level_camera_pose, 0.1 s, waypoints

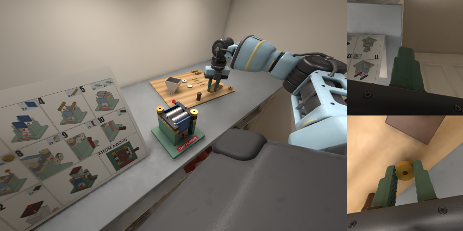R 214 344 566, 0 100 0, 100 0 -9, 24. L -433 138 -142, 0 100 0, -89 0 -45, 0. Base. Head -42 44. Camera 386, 0 69 72, 100 0 0
R553586392500600500600500491024 L392535215500600500411500455000 B500500500 E500500

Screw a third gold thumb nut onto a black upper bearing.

R548578386500600500593500538000 E498500
